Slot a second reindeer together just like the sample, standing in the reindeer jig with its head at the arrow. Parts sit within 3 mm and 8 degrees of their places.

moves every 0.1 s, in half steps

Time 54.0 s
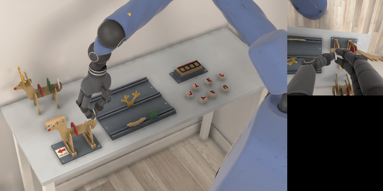C544 R468815554491599492416488447000t500490676i515509677m485509677e558700628

R498500498500502502500t500520490i500484493m500484492
Rt500517492i500487494m500486494
hold
hold
hold
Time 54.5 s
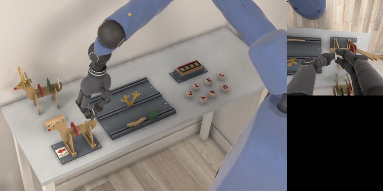C544 R468816554490599492416487447000t500489676i515509678m485510678e558700628

R501498496502502500500
R501498496502504500500
R500502498502508500500
R500508498502510500500
R500516498502508500500
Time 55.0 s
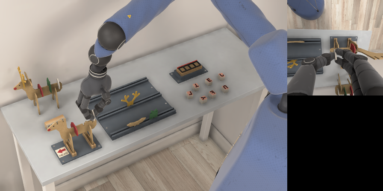C544 R468817554489599494413488452000t500489676i515509678m485510678e557700628

R500522498
R501522496
R501520496
R500512498
R500506498t500518491i500485493m500484492
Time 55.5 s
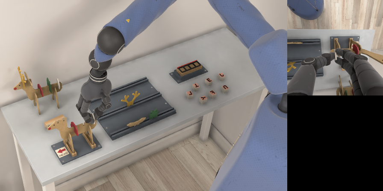C544 R468821554489599495412488453000t500489676i515509678m485510678e555703628

Rt500521489i500483492m500482491
Rt500523488i500481491m500480490
Rt500524487i500480490m500479489
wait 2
R499504496
R499500496e502498500
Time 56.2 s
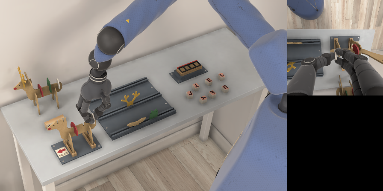C544 R468821554489599495412488453000t500490675i515509677m485509677e555704628

R498498498
R500496498
R501496496
R501498496t500522489i500482492m500481491
R499502496t500516492i500486494m500485493
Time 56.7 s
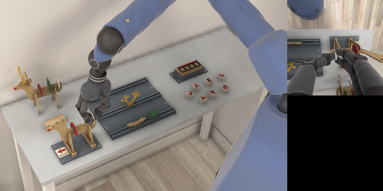C544 R468821554489599495413488453000t500490676i515509677m485509677e555703628

R500504498
R500506498
Rt500519491i500484493m500483492
R498506498t500522489i500482492m500481491
Rt500524487i500480490m500479489
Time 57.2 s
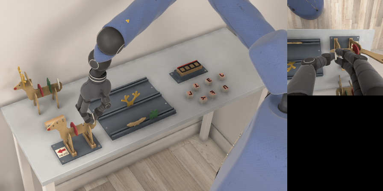C544 R468821554489599495412488453000t500489675i515509678m485509677e555703628

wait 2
R500506498
hold
R502504498
Rt500518491i500485493m500484492
Rt500506497i500495498m500494498
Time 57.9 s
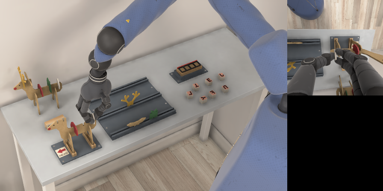C544 R468821554489599495412488453000t500489675i515509677m485509677e555703628

Rt500499500i500501500m500501500
Rt500498500i500502500m500502500
Rt500497500i500503500m500503500
Rt500496500i500504500m500504500
Rt500493501i500506500m500506500
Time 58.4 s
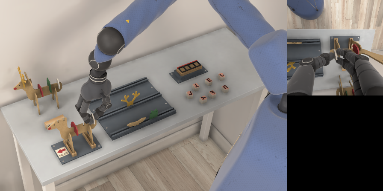C544 R468822554489599495412488453005t500486675i515513678m485514678e555703628

Rt500492502
Rt500492502m500503500
Rt500497501
Rt500501500i500501500
hold
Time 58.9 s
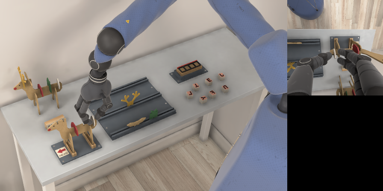C544 R468822554489599495412488453015t500480677i515517678m485517678e555703628

hold
hold
hold
R500492498
R502484498
R504468499500498500500
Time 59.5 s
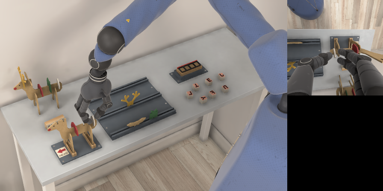C544 R468821554489599494412488453014t500481676i515517678m485517678e556703628

R510456501500492500500t500497500i500503500m500503500
R525456509502480500500e533472509
R542464518502466500500t500498500e546470518
R559478524502454498500e553480529
R569492530502446498500e558488536
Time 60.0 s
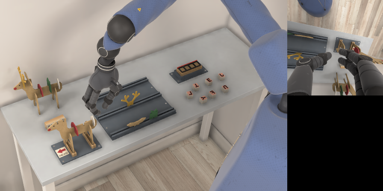C544 R477811559490599493427488433020t500478676i515520678m485520678e566695632

R572506532502442498500e558494536
R572512534503440496500e554496534
R574520534503438496500e550502533
R572530532502440498500e546506532
R572538532502440498500e544510532
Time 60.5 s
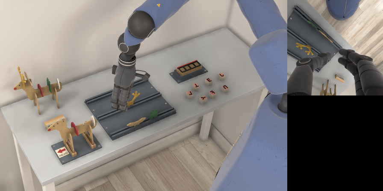C544 R497816568495599491474490404020t500478676i515520678m485520678e581694641

R574540532503440496500e540512530
R574540532503440496500e539512527
R572540532502440498500e539512525
R568538532502444498500e535512523
R563534527502448498500e532512520
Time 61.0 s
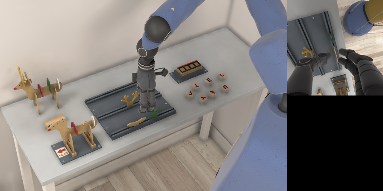C544 R517828578502600492529491405020t500478676i515520678m485520678e593697648

R552528521502458498500
R538520515502470498500
R521510507502482498500
R510504501502492498500
hold
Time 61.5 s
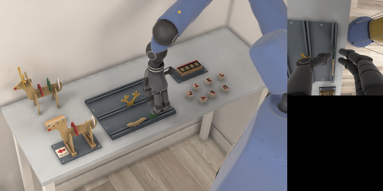C544 R526833582504600493552492415020t500478676i515520678m485520678e597698651

R502498498500500500500
hold
hold
hold
R498500498t500503500i500497500m500497500
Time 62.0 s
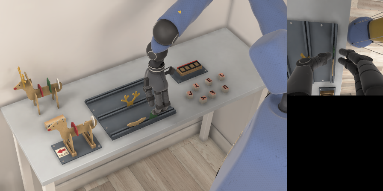C544 R526833582504600493552492415020t500478676i515520678m485520678e597699651

R498504498500498500500t500505498i500497499m500497499
R500514498t500502500i500498500m500498500
R500524498t500506498i500496499m500496499
R500528498t500499501i500500501m500500501
R500528498t500504499i500497499m500497499e487518506
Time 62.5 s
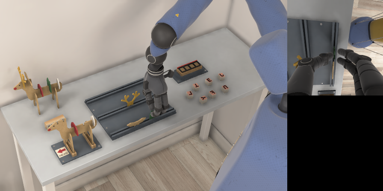C544 R526838582505600493553492416010t500484675i515516677m485516677e594702652

R500518498500500500500t500497502i500501501m500501501e492512503
R500508498t500498501
hold
hold
Rt500504500i500496500m500496500
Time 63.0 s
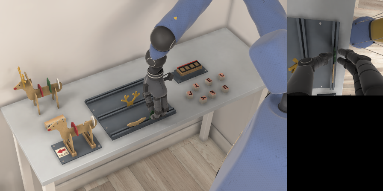C544 R526841582505600493553492416014t500481677i515517678m485517678e593703652

Rt500505500i500495500m500495500
Rt500505500i500494500m500495500
Rt500505500i500494500m500494500
Rt500505500i500494500m500495500
Rt500501500m500494500
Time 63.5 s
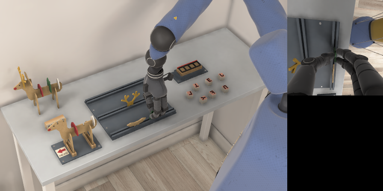C544 R526841582505600493553492416001t500487677i515511679m485511679e593703652

Rt500509495i500492496m500493496
Rt500520489i500485492m500486492
Rt500528484i500480489m500481489
Rt500526486i500481490
Rm500481491
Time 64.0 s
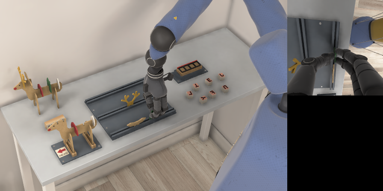C544 R526841582505600493553492416000t500489676i515509678m485509677e593703652

hold
hold
R501494496
R501486496
R501468496
R497450495500502500500
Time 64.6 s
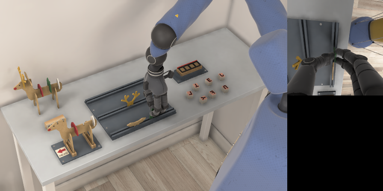C544 R526837582504600493553492415000t500489676i515509678m485509677e595702652

R487434492500508500500e520464487
R476424485500516500500e513460480
R455418474500530498500e496462473
R436420465500544498500e476468468
R421422459500554500500e462472465
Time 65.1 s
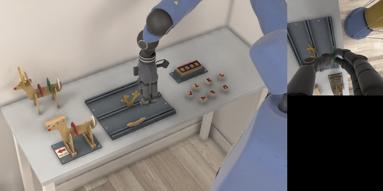C544 R514817576503600492528492404000t500489676i515509678m485509677e595691645

R415426454500558500500e454476464
R416442452500558500500e449486463
R415458454500558500500e442496464
R413474454500560500500e434506467
R413488454500560502500e430514468
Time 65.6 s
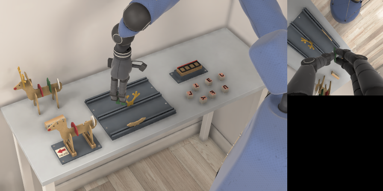C544 R490805564499600492472492404000t500489676i515509678m485509677e579687634

R416498452500558502500e428520466
R416500452500558502500e426520462
R417498454502558502500
R419500455502556502500
R431508460500548502500
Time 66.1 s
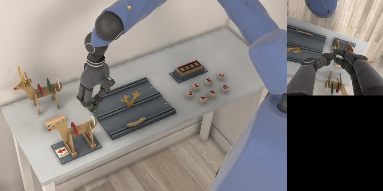C544 R468805553496600494427493432000t500489676i515509678m485509677e559691622

R444518468500540502500
R461526478502528502500
R476532487502518502500e471522488
R491524493
R499512496
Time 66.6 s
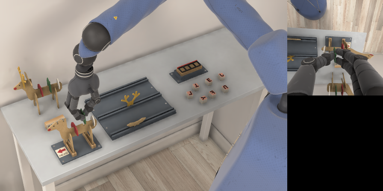C544 R460812549494600496415493447000t500489676i515509678m485509677e549697617

hold
hold
hold
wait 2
R500500498498502500500
R502502498498502502500
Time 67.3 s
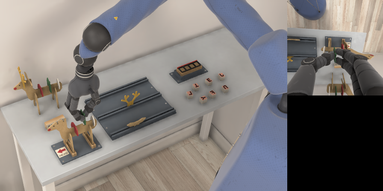C544 R460812549494600495415492448000t500489676i515509678m485509677e549698618

R502510500498502502500
R502516500496502501500i500480490
R502522498
R500524498
R501522496
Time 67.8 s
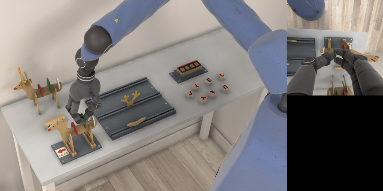C544 R460818549493599493415490449000t500489676i515509678m485509677e549702621

R501518496
R501512496
hold
R500500498
hold
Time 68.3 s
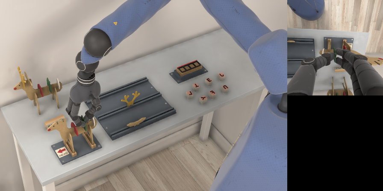C544 R460820549493599493415490449000t500489675i515509678m485509677e548704622

hold
Rt500513494i500489495m500490496
Rt500501500i500499500m500499500
Rt500498500i500501500m500501500
Rt500497500i500502500m500502500
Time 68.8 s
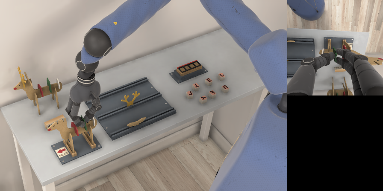C544 R460820549493599493415490449001t500488676i515511678m485511678e548704622

Rt500496500i500503499m500503499
Rt500494500i500506499m500505499
Rt500493501i500506500m500505500
Rt500492502
Rt500492503
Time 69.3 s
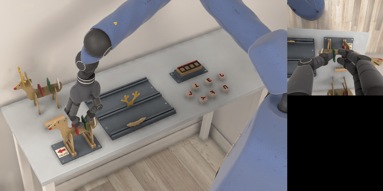C544 R460820549493599493415490449012t500483675i515517678m485517678e548704622

Rt500493502
Rt500493502
Rt500494502
hold
hold
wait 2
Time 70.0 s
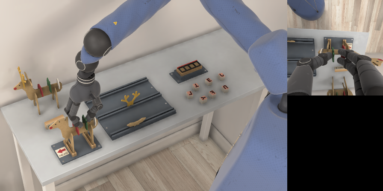C544 R460820549493599493415490449015t500480676i515517678m485517678e548704622

R502496498t500495503
R502486498
R501468496e509482495
R503452496500498500500t500499499i500503500m500504500e515472494
R514452502500490500500t500502498e522472501
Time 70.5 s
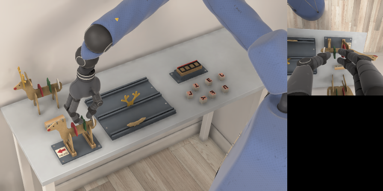C544 R460814549493599493415490448020t500475679i515518678m485518678e550700621

R527462510502480500500t500503498
R544480520502464500500
R559494528500450500500
R568506532500442500500
R572514532502440500500e550488533
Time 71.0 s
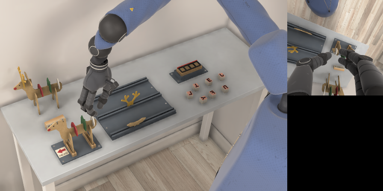C544 R473810555494599491440490421020t500478677i515520678m485521678e562695628

R574530532502438498500e546492532
R574540532502440498500
R574550532502440498500
R574552534502438500500
R574552532502438500500e534512531
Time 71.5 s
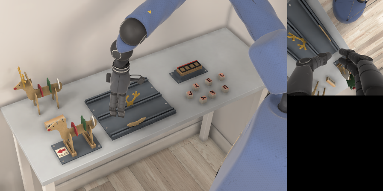C544 R494822565499600491494491401020t500478677i515520678m485521678e574695637

R572552532502440498500e531508524
R569550530502442498500e529512526
R565548529502446500500e527514526
R553538523502456500500
R540526516502466500500
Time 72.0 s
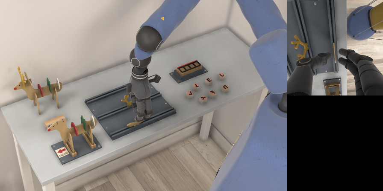C544 R512835574503600493544492410020t500478677i515520678m485521678e582698644

R523514507500480498500
R512506504500492498500
hold
hold
R500496498502500500500
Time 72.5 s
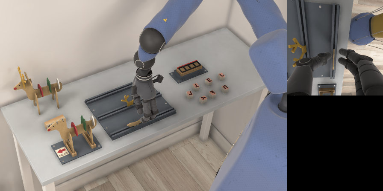C544 R515838575504600493552492415020t500478677i515520678m485521678e583699645

hold
hold
hold
R499500496t500502500i500499500m500499500
R499504496t500509497i500494498m500494498
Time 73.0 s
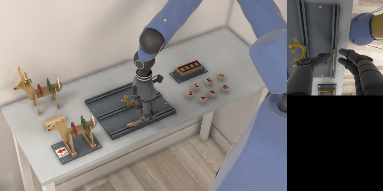C544 R515838575504600494552493415019t500479677i515520678m485521678e582698645

R498512498500498500500t500502499i500498500m500499500
R498520498t500509497i500493498m500493498
R498524498t500498501i500501501m500500501
R501522496t500503500i500498500m500498500
R501514496500500500500t500496502i500502501m500502501
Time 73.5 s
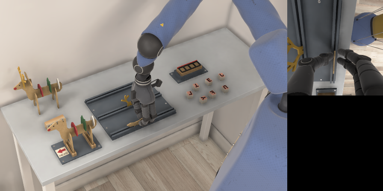C544 R515844575504600494553492416009t500484675i515516677m485516677e579702645

R500506498m500501501
R500502498
hold
Rt500503500i500497500m500496500
Rt500504500i500496500m500495500
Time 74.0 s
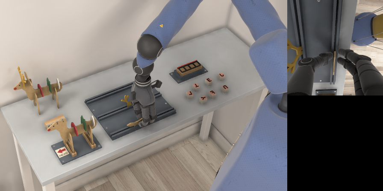C544 R514845575504600494553492416010t500483676i515516678m485516678e579703646

Rt500504500m500495500
Rt500504500i500496500m500495500
Rt500504500i500496500m500495500
Rt500504500i500496500m500495500
Rt500499500i500496500m500499500
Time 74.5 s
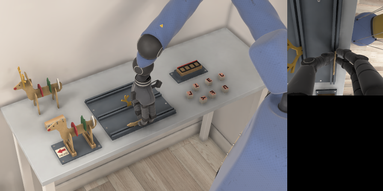C544 R514845575504600494553492416001t500487677i515511678m485510679e579703646

Rt500505498i500497499m500496498
Rt500516492i500490495m500488494
Rt500526486i500483491m500481490
Rt500526485i500481490m500480490
hold
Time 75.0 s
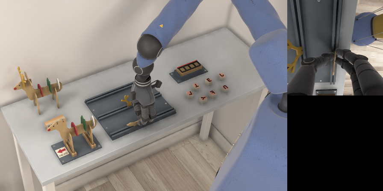C544 R514845575504600494553492416000t500489675i515509677m485509677e579703646

hold
R500492498e504494499
R500486498
R501472496
R499456496
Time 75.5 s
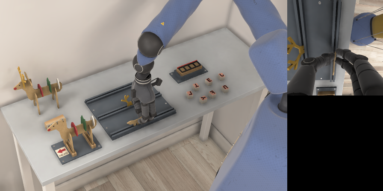C544 R514841575504600494553492416000t500489675i515509677m485509677e580701645

R491438493500506500500
R482428485500514500500e516464484
R461424473500526500500e500462474
R441422460500538498500e482468467
R428424452500548498500e467476463
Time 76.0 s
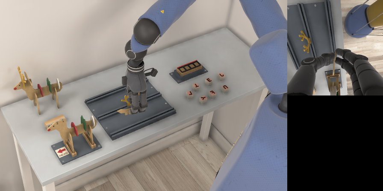C544 R504821569503600493532492405000t500489675i515509677m485509677e581691639

R418422447500554500500e461478460
R417422444500556500500e459480458
R417424444500558500500e456484454
R416432446500556500500e452488453
R418444447500556502500e448494453
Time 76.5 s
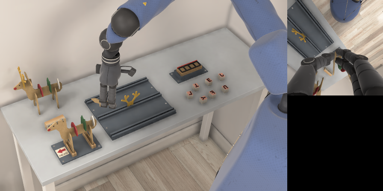C544 R481802555499600492479492403000t500489675i515509677m485509677e569685626

R417460444500556502500e440504451
R417476442500556502500e434514451
R417490444500556500500e432520450
R417496444500556502500e430522448
R424498449500552502500e436524449
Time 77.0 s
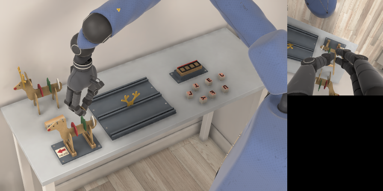C544 R458797540496600494432493427000t500489675i515509677m485509677e551687611

R434500455500546502500e444524454
R448504465502536502500
R461508473502526502500
R478512483500514502500
R491510493500508502500
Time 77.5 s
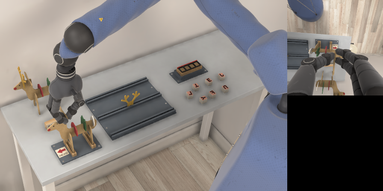C544 R447800533495600495416493447000t500489675i515509677m485509677e540692601

R499504496
R501500496
hold
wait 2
R500500498502498500500
R500502498502496500500
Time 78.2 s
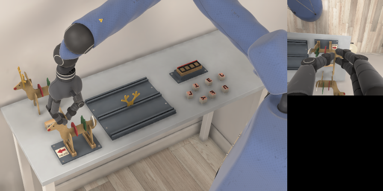C544 R447800533494600496416492447000t500489675i515509677m485509677e540693601

R500508498502496500500
R500516498502496498500
R500524498
R501526496
R500522498
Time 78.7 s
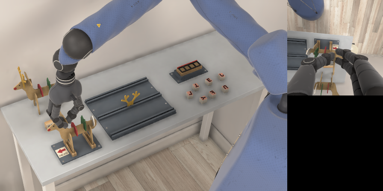C544 R447806533495600497417494445000t500489675i515509677m485509677e538696601

R500518498
R501510496
R501504496
hold
R502500498
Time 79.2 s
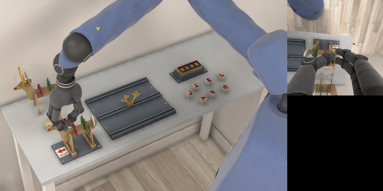C544 R447809533495600497417494445000t500489675i515509677m485509677e537697601

hold
R500500498
hold
hold
Rt500519491i500485493m500485493
Rt500506497i500495498m500495498
